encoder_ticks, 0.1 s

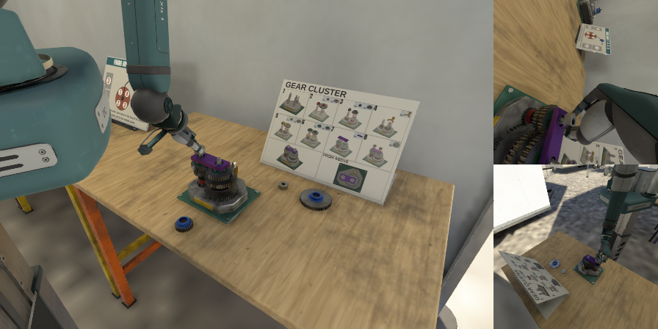R joints -52 62 132 -63 -49, 335 321 162, 57 -1 -82, 2 100 0, 12, tips 15 29 124, 15 66 125, 7 44 63. Torso joints 903. Base. Camera 174 -351 529, 35 77 -53, 90 -43 -2
1461,2749,3553,1330,1486,12,15,29,124,15,66,125,7,44,63,903,0,0,2048

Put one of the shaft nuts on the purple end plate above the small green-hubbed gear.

1460,2767,3543,1322,1486,0,16,40,121,16,56,122,7,44,62,903,0,0,2048
